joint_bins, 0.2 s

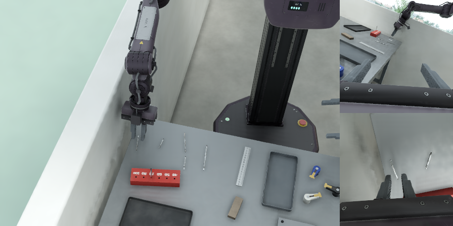R joints 60 79 -72 77 -62 -5 98, 497 -552 41, 27 -5 -96, 19 98 0, 22. L joints 47 63 -82 100 -11 48 -120, 438 79 111, 3 -99 -11, -97 -6 25, 110. Torso joints 730. Camera 1531 -391 1437, -63 -3 -77, -6 100 1

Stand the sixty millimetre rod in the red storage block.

126 127 127 126 130 128 128 50 128 128 128 128 128 128 128 255 128
